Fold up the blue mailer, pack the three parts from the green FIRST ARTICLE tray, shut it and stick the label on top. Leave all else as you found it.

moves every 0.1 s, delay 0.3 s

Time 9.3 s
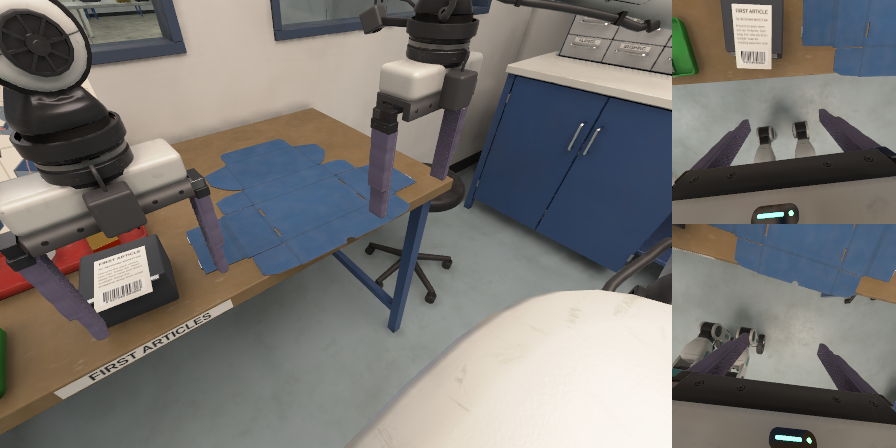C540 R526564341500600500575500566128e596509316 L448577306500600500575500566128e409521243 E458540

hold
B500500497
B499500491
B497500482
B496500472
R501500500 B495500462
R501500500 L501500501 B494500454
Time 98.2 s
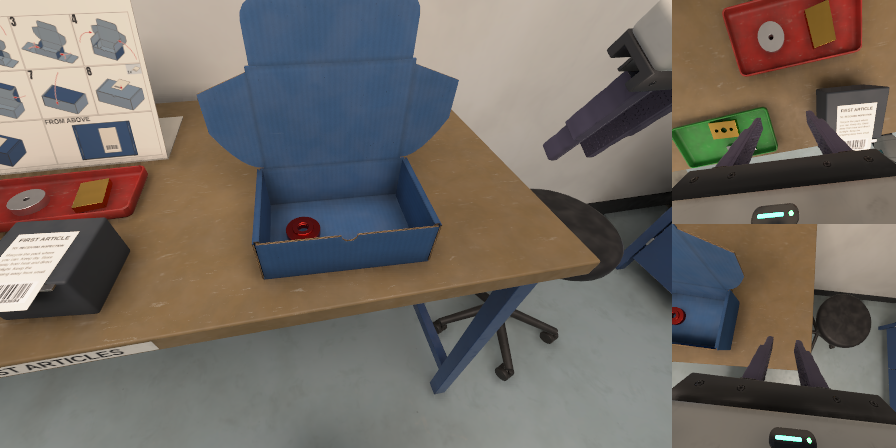C546 R572554332495590542599500513040e629515255 L361573309500600500599500512082e365526237 E494546

L451509484
L454509485e500498499
L461508488
L478503493
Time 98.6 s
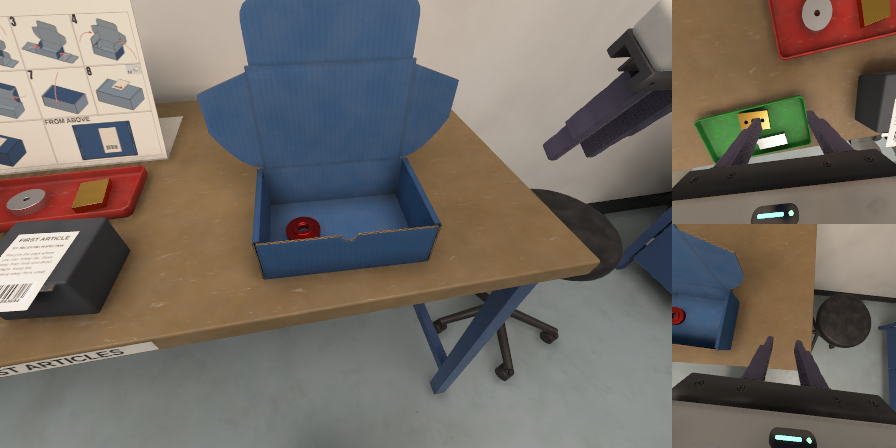C546 R572554332495590542599500513040e629515255 L341576302500600500599500512085e364528233 E494546

L493501499
hold
hold
L501510501500501500500
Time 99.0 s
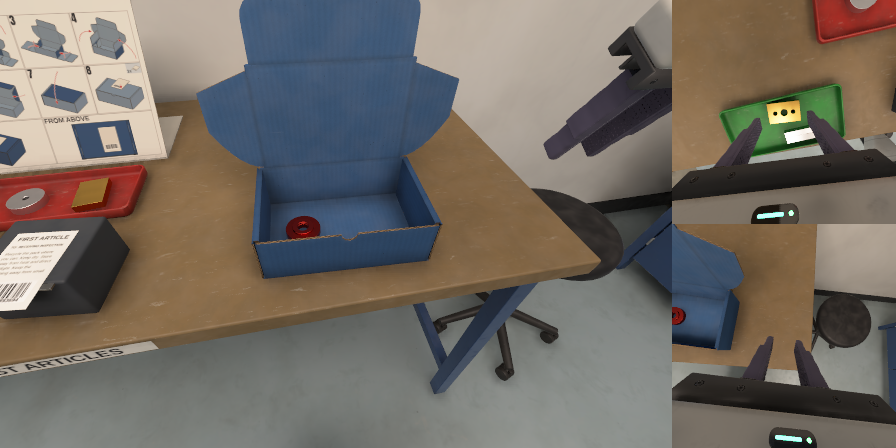C546 R572553332495590542599500513040e629515255 L328579298500600500599500512085e364527234 E494546

L501521501
L501525501500501500500
L501523500
L500517500
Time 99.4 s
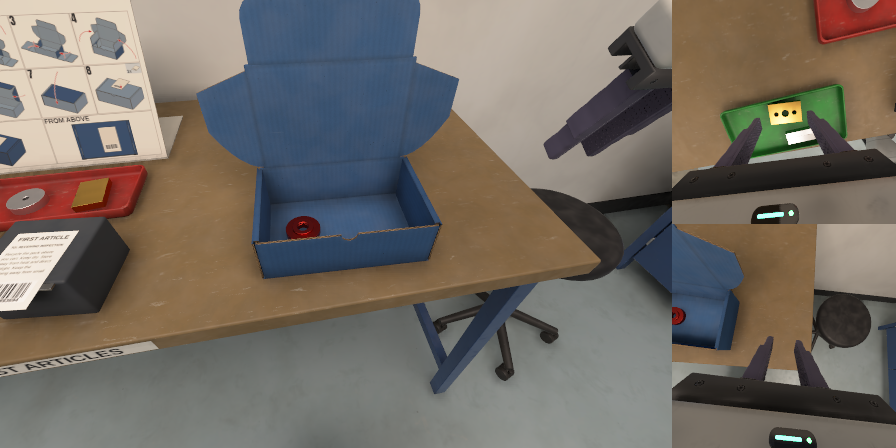C546 R572553332495590542599500513040e629515255 L328583298500600500599500511085e364529233 E494546

L500512500
L500506500
hold
hold
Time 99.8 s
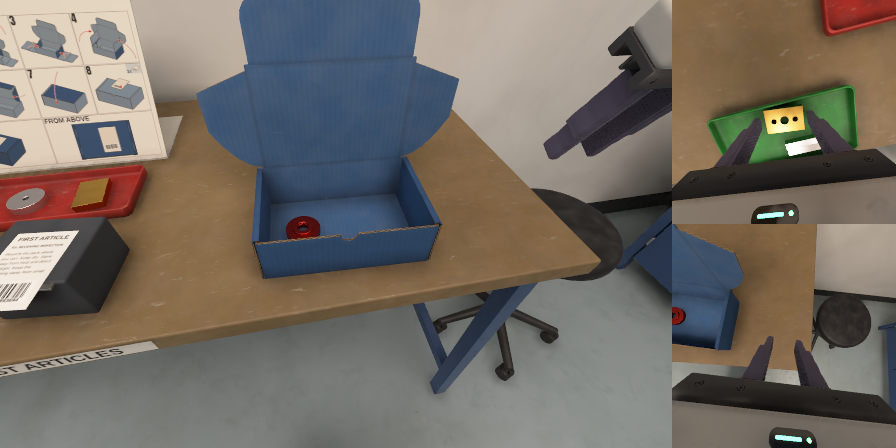C546 R572553332495591542599500513040e629515255 L328591298499600500599501510085e363531232 E494546

L500499500500500500460
L500500500500500500460
L500500500500500500460
L500500500500500500460
L500500500500500500490
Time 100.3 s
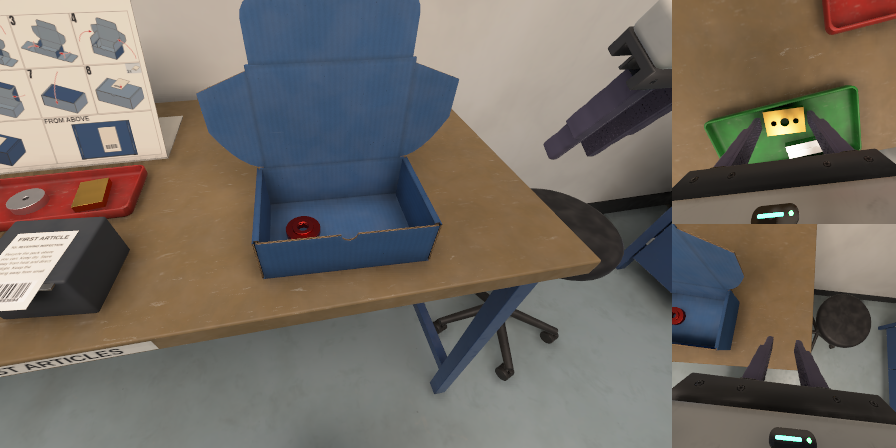C546 R572553332495591542599500513040e629515255 L328592298499600500599501511082e363531232 E494546

L500500500500500500490
L500500500500500500490
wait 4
L501477500
L506457501500501500500
L522458504500506500500
L538470507500510500500
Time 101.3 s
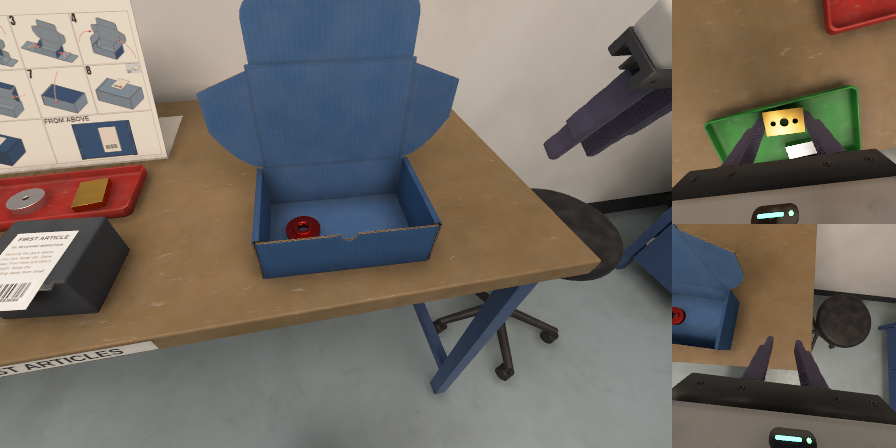C546 R572553332495591542599500513040e629515255 L328591298500600500599500511072e363530232 E494546

L546481508500512500500
R500500500 L551488508500513500500e500495496
L552491508499513499500
L552491509500513499500
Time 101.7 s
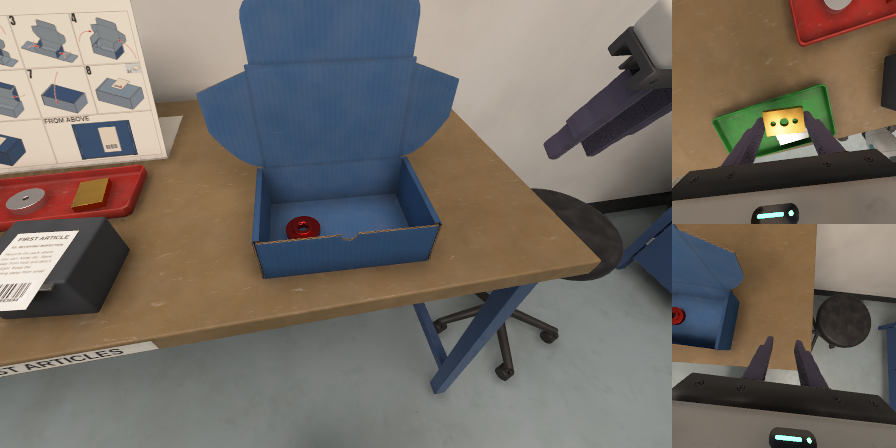C546 R572553332495591542599500513040e629515255 L340575300499600501600501500072e363528231 E494546

L553492509500513499500
L553491509500513499500
L553491509499513499500
L553491509499513499500
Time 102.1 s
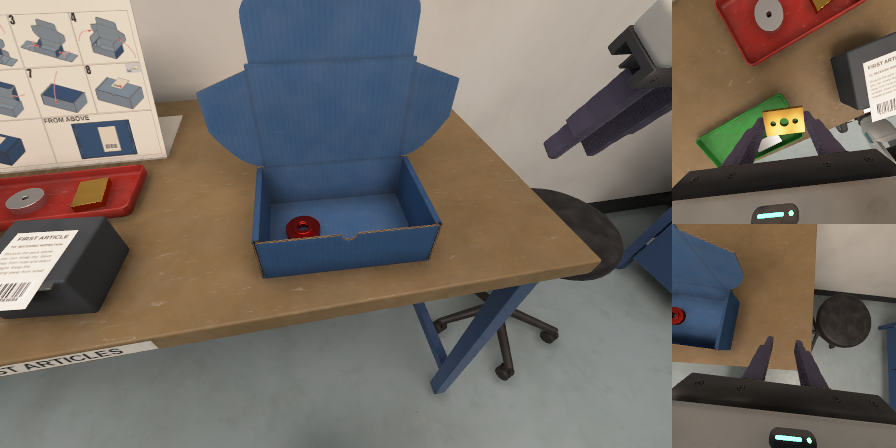C546 R572553332495591542599500513040e629515255 L362571304499600501598501480072e364526232 E494546

L552491509500514499500
L552491509500514499500e508487519
L552491509500513499500e511485523
L552492509500513500500e513486525
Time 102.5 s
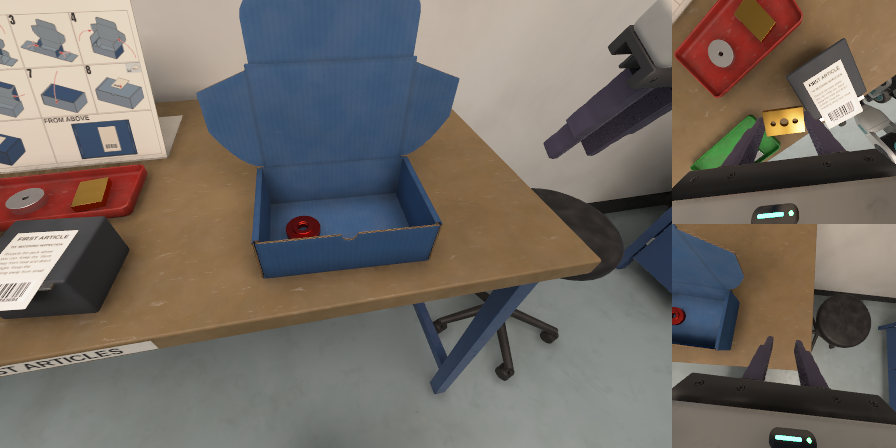C546 R572553332495591542599500513040e629515255 L388567308499600500591501458072e366522240 E494546

L552494509500513500500e515489527
L552495510500513499500e518488528
L552498511500513499500e520488528
L551500512500513500500e523490530
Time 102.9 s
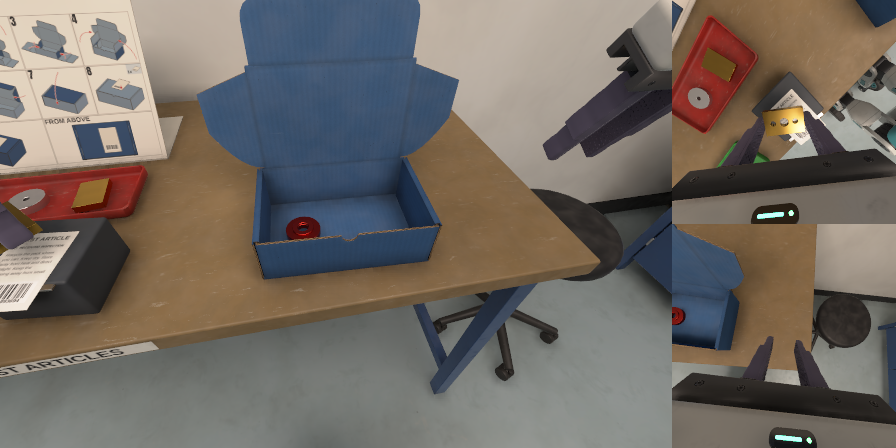C546 R572554332495591542599500513040e629515255 L411564312499600500581501441072e372517252 E494546

L551501512500513499500e525492530
L551501512500513499500e528492529
L551501512501513500500e531493529
L551501511501513500500e534494528
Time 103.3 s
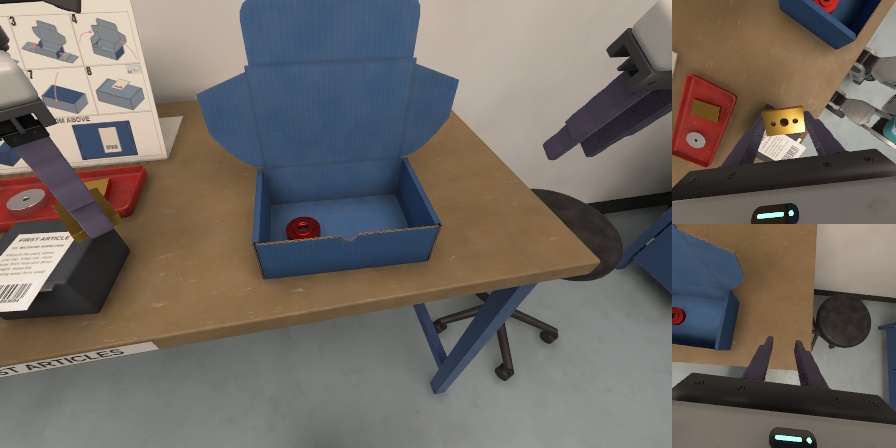C546 R572554332495591542599499513040e629515255 L432564316499600500569500427072e383512265 E494546

L551500512500513499500e536495526
L551500512500513499500e539497525
L551501512501513500500e541498523
L551502512501513500500e543499520
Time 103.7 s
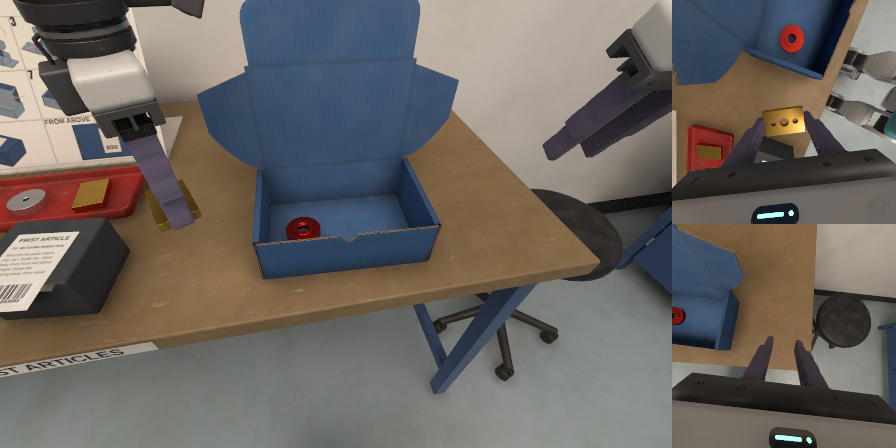C546 R572554332495591542599499513040e629515255 L457565322499600500551500414072e398509278 E494546

L551501512501513499500e545500518
L551501512500513499500e547501515
L551502511500513500500e549502511
L548506511501512500500e548505508
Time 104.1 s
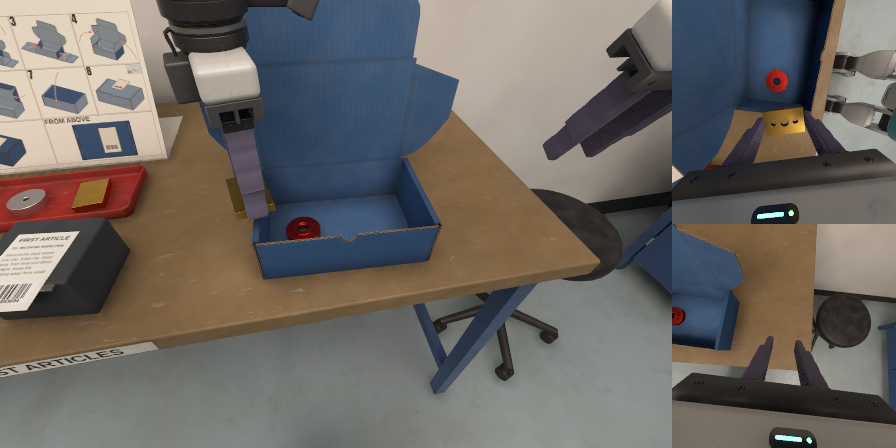C546 R572554332495591542599499513040e629515255 L480566327499600500532500405072e418509287 E494546

L535521509501509499500e531512507
L519538505501505499500e512519507
L506548502e500523507
L500549501e496522506
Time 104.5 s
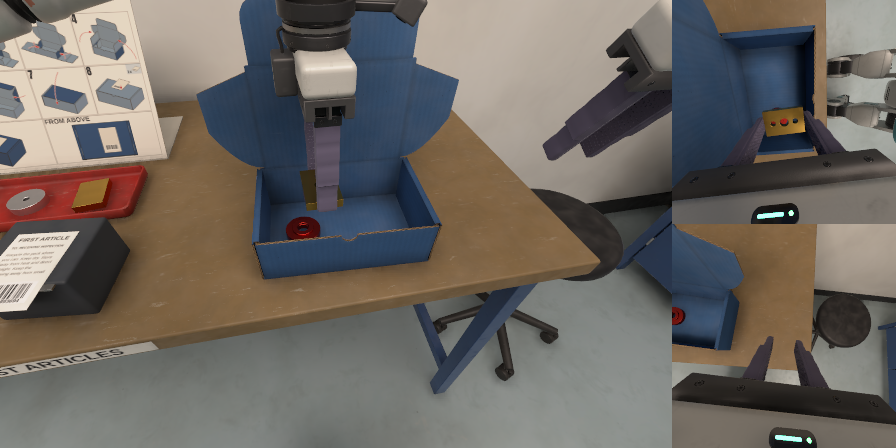C546 R572554332495591542599500513040e629515255 L500571331499600499515499401072e438512291 E494546

L499536500
L499521500500500500510
L499509500500500500509
hold
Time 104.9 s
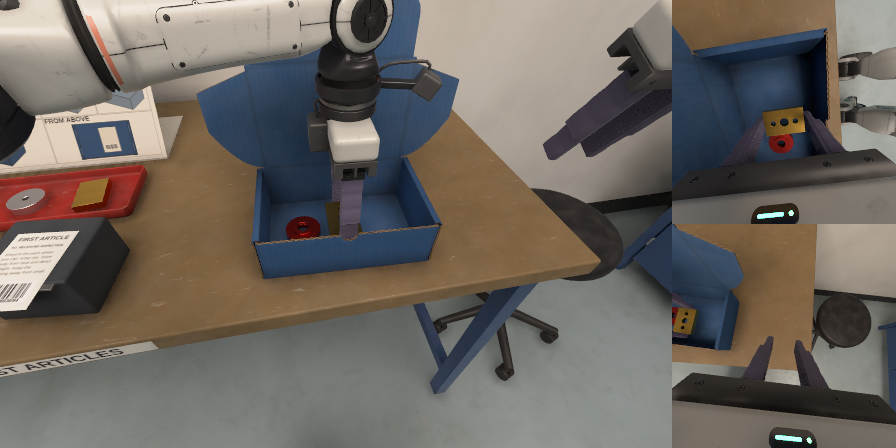C546 R572554332495591542599500513040e629515255 L502591332500600500513500401072e437521294 E494546

hold
hold
hold
hold
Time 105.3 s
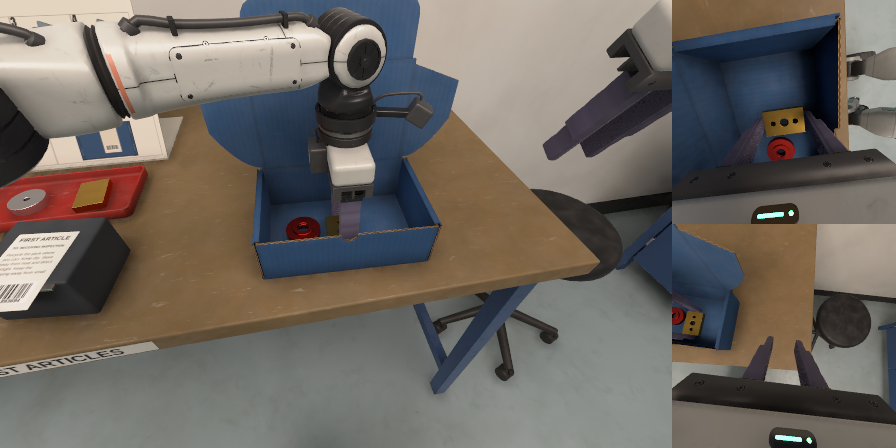C546 R572554332495590542599500513040e629515255 L502593332500600500513500401081e437523294 E494546

hold
L500477500
L500454500
L499445499
L494450498500499500500e500473492
